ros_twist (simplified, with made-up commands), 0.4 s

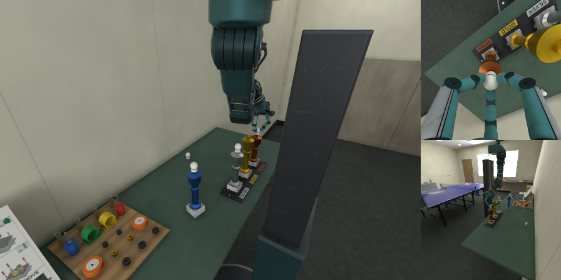R 166 -509 245, 1 0 -100, 90 44 1, 25, tips 0 -21 153, 18 10 153, -18 10 153. Base. Camera -135 461 697, 47 -75 -47, -85 -53 1

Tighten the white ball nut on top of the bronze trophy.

twist: {linear: {x: 0.001, y: -0.001, z: 0.032}, angular: {x: -0.01, y: 0.01, z: -0.97}}
gripper: {position: 0.012}
thumb: {thumb_x: 0.000, thumb_y: 0.000, thumb_z: 0.000}
index: {index_x: -0.002, index_y: 0.000, index_z: -0.003}
middle: {middle_x: 0.000, middle_y: 0.000, middle_z: 0.000}
cmd_vel: {linear: {x: 0.000, y: 0.000}, angular: {z: 0.000}}
